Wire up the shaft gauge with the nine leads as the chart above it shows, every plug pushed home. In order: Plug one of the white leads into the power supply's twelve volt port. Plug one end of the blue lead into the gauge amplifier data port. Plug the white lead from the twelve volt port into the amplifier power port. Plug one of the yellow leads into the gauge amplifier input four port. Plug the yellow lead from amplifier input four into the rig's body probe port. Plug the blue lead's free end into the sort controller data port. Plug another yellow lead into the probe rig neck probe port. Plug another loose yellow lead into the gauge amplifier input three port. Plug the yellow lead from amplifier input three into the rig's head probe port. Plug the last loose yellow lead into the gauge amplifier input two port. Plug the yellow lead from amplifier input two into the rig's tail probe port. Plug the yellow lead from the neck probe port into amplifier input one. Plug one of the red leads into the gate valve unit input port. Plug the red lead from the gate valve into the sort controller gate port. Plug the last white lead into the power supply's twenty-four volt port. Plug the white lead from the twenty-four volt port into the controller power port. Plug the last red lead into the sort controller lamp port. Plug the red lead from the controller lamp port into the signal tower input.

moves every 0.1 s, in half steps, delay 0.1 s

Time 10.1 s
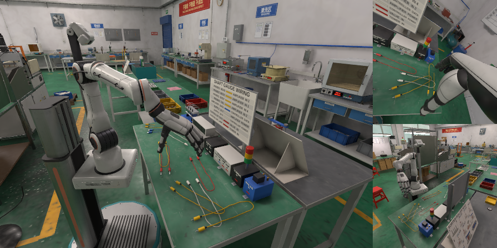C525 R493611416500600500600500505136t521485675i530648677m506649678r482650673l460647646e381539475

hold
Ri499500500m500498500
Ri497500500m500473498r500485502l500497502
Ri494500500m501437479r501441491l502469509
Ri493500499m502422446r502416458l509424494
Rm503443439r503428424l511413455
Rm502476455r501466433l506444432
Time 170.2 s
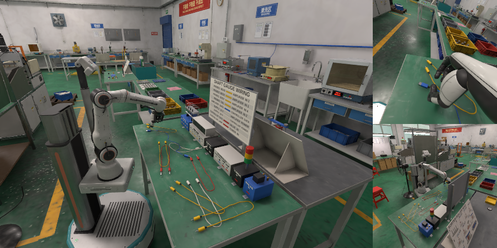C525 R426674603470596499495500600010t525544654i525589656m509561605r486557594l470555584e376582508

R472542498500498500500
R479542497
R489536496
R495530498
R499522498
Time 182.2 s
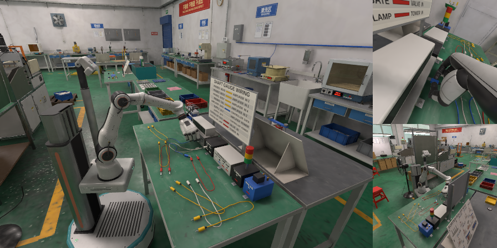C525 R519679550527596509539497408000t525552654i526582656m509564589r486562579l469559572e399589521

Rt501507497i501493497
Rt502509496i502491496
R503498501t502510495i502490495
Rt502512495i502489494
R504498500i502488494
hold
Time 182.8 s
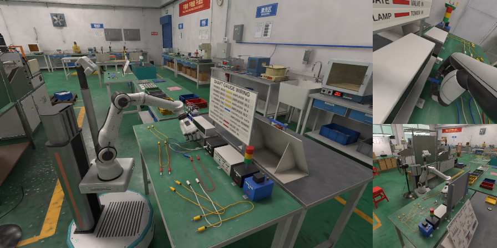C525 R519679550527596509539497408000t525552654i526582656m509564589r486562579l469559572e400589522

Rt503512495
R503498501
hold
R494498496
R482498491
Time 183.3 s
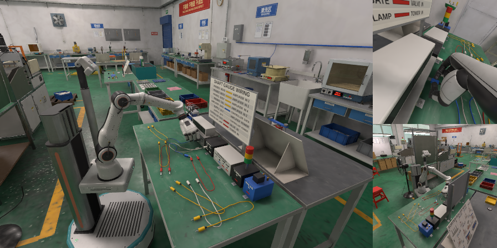C525 R519679550527596509539497408000t525552654i526582656m509564589r486562579l469559572e399589521

R474500488t502510495i502490495
R474498488t501506497i501494497
R485498492t501505498i501495498
hold
hold
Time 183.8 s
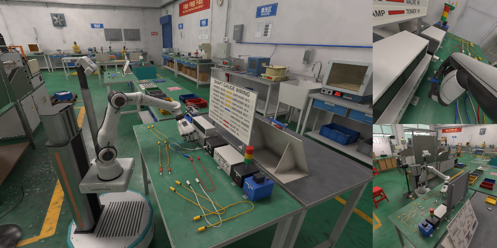C525 R514679548527596509539497408000t525552654i526582656m509564589r486562579l469559572e396587519

R506494504
R512490510502502499500
R513492509
R509496504i501494497
R507498501i501495497
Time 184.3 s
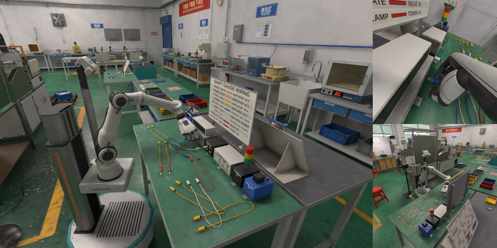C525 R517678550527596509539498408000t525552654i526582656m509564589r486562579l469559572e398588521

R505498502
R504498500i501495498
R503498501
R504498500
R504498500
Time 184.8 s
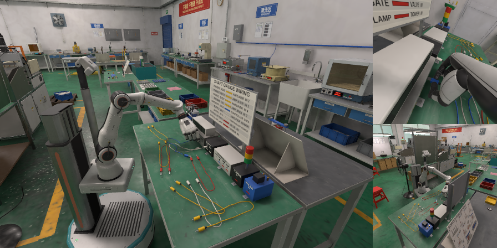C525 R518678551527596509539498408000t525552654i526582656m509564589r486562579l469559572e399589521

R502498499
hold
Rt502506498i501493497
Rt501508497i501492496
Rt502510496i502490495
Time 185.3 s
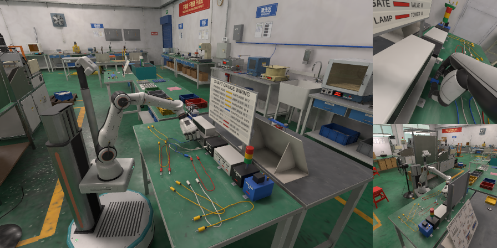C525 R519678551527596509539498408000t525552654i526582656m509564589r486562579l469559572e400589522

Rt502509496i502492496
R501500497t501505498i501495498
R502500499500498500500t502506498i501494497
R502500499t502507497i501492496
R504500500t502509496
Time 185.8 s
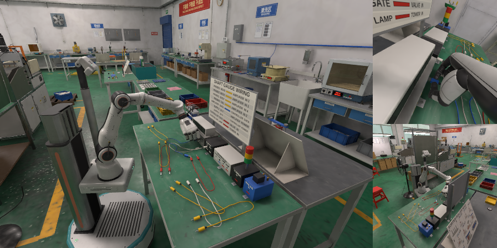C525 R519678551527596509539498408000t525552654i526582656m509564589r486562579l469559572e400589522

R508500503t502510496i502490495
Rt502512495i502489494
R504500500i502488494
hold
R503500501
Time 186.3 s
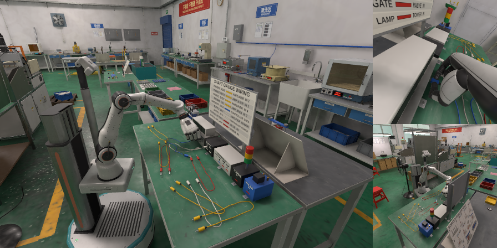C525 R520679551527596509539498408000t524552654i526582656m509564589r486562579l469559572e400589522

R505498502
R507498505
R510500506
R510500506
R510498506
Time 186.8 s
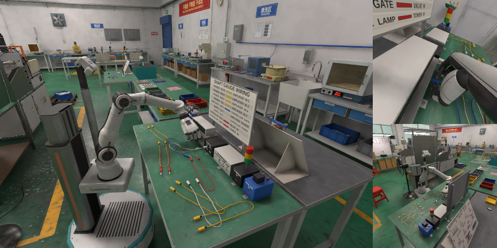C525 R521679552527596509539498408000t523552654i526582656m509564589r486562579l469559572e402590523

R510498506
hold
hold
hold
R506500504t505514494i503486493
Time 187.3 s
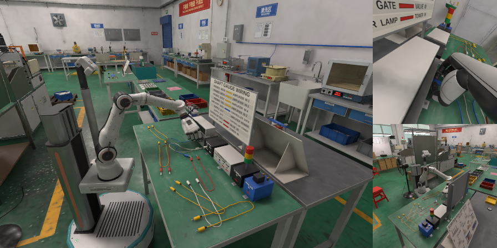C525 R522679552527596509539498408000t523552654i526582656m509564589r486562579l469559572e402590523

R509500504t505515493i503485492
R510498506
hold
R507498505
hold
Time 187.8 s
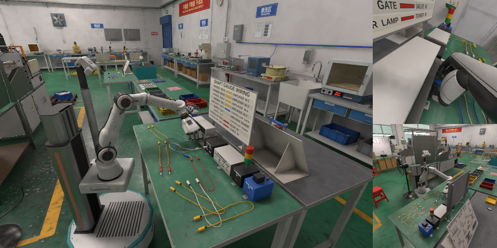C525 R523679553527596509539498408000t524552654i526582656m509564589r486562579l469559572e403591523

hold
R500498500
R496498497t504512494i502488494
R496498497t501504498i501496498
R496498497t499500500i500501500
Rt499499500i500502500
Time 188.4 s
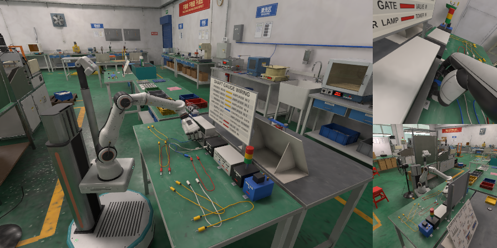C525 R523679553527596509540498408000t524552654i526583656m509564589r486562579l469559572e402590523

Rt499498500
Rt500497500i500502500
Rt500495500i499504500m500499503r500499502l500499502
Rt500495500i499505500m500499508r500500505
Ri499503500m500499508r500499506l501497507
Rm500500509r500495507l501498505
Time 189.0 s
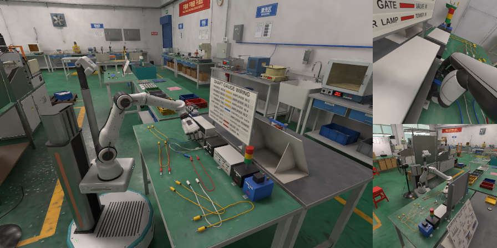C525 R522679552527596509539498408009t524546654i525589656m509563594r486561583l469558574e402590523

Rm500500508r500497508l502497505
R493498495500502500500m500500503l501498504
R487498493m500500503r500501505
R485496492m500500503r500500503l500500503
R487496491500502500500m500500503
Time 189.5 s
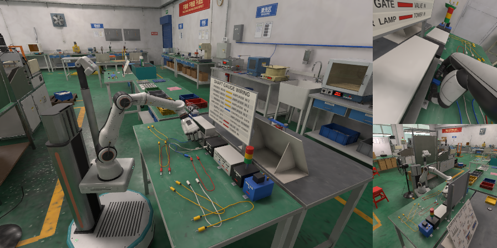C525 R521679552527596509539498408010t524545654i525589656m509563602r486558592l470554582e401589522

Rm500500502l500501502
Rm500499501
Rt500502500i500498500
Rt501505500i501495500
hold
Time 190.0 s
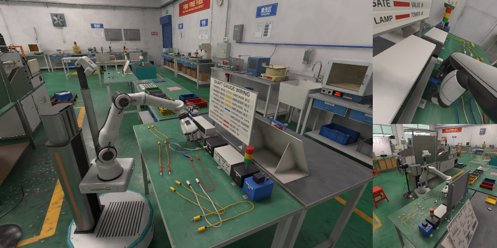C525 R520679551527596509538498407007t524547654i525587656m509561605r486557594l470555584e400589522

Ri500495500
Rt500502500i500495500
Ri500495500
Rt500498500i500499500
Rt501504498i501495497m500500499r500500498l501500499
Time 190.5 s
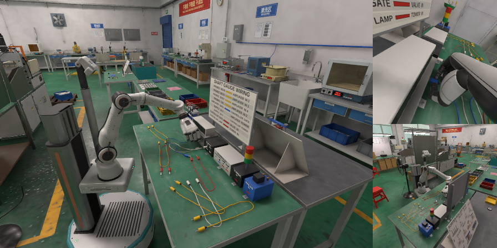C525 R520678551527596509538498407001t524549654i525582657m509561605r486557594l470555584e400589522

Rt501511495i502489494m500500496r500500496l501501496
Rt502516492i503485491m500500495
Ri503486492m500500495r500500496l501501496
Rt502516493i503485492m500500495r499500496l501501497
Rm500500496r499500496l501501497
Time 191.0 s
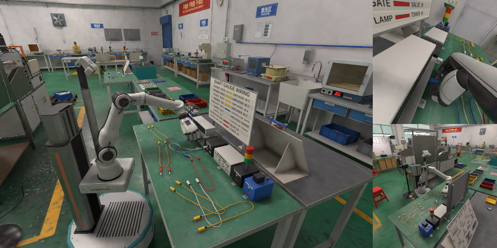C525 R520679551527596509538498407000t525551653i526581656m509562599r486557588l470557579e400589522

Rm500500496r500501496l500501497
Rm500500496r500501496l500501497
hold
Rm500500496r500501496l500501497
hold
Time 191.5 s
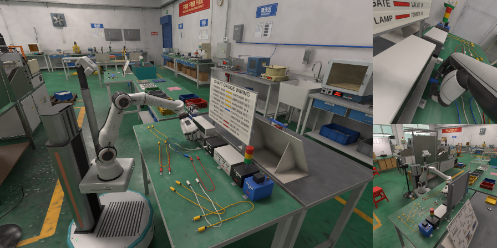C525 R520679551527596509538498407000t525551654i526581656m510562593r486558583l470558575e400589522

R500500500t502514494i503486493m500501497l500501498
R503500501t502513494m500502498r499502498
R504498503i502487493l500501499
hold
R506498504r500501499
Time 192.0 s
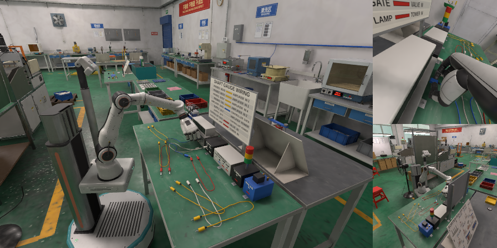C525 R520679551527596509538498407000t524551654i526581656m510564589r486560580l469560572e401589522

R507498505
R510498506t503512495
R510498506
R512498505i502487494
R510498506
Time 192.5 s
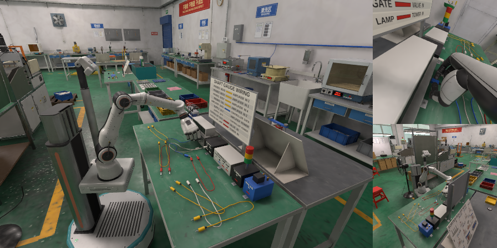C525 R521679552527596509537498407000t523551654i526581656m510564589r486561579l469560572e402590523

R510498506
R510498506
hold
R506498504
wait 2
R507498505t504514494i503484492
R510498506t504514493i503484491
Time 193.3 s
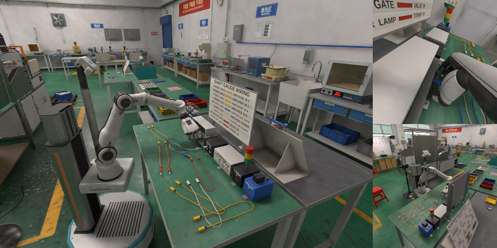C525 R522679552527596509537498407000t523552654i526581657m510564589r486561579l469560572e403591524

R511498508
R511498508t505514493
hold
hold
R507498505
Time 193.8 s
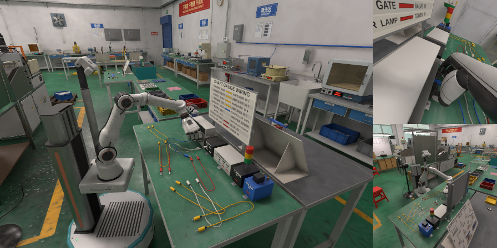C525 R523679553527596509537498407000t523552653i526581656m510564589r486561579l469560572e404591524

R510498506t505513494i503485492
Rt505512495
Rt503512495i503486493
R503498501500498500500
R496498497t502509496i502489495
